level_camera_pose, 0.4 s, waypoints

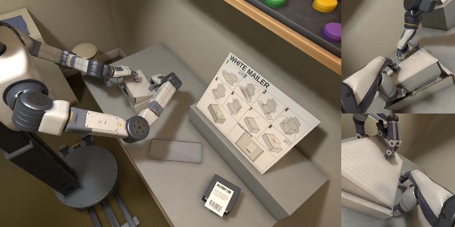R -85 945 815, -18 98 9, -45 -17 88, 83, tips 15 -3 124, 23 96 125, 6 95 126, -10 40 66, -21 39 60. L -217 882 804, 18 98 12, -83 21 -52, 56, tips 15 -11 124, 23 -82 125, 6 -82 125, -9 -40 66, -21 -39 59. Base. Camera 997, 0 82 57, 100 0 0
R479736454482598509455483588083t500500500i500500500m500500500r500500500l500500500 L446720451518598512417521448056t500500500i500500500m500500500r500500500l500500500 B500500500

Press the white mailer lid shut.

R480735454481598509455483587084t501500501i502501500 L444724450512599508416514448042t501492500r500500499
